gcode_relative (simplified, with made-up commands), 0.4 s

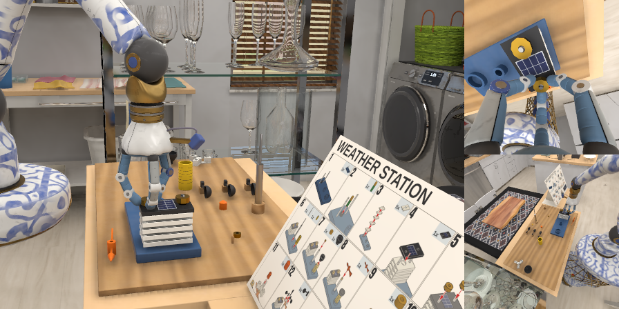R 376 -229 999, -1 1 -100, -79 -61 0, 21, tips 0 -19 146, 15 9 145, -16 9 146. Base. Camera 281 -1132 1336, 26 93 -27, 96 -26 3

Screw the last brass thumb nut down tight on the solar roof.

G91 G1 X-0.2 Y0.1 Z0.3 A0.0 B0.1 C-17.9 S6.3
M100 (thumb) 0.0 3.1 -2.0
M100 (index) -3.8 -2.5 -2.4
M100 (middle) 3.5 -3.2 -3.0
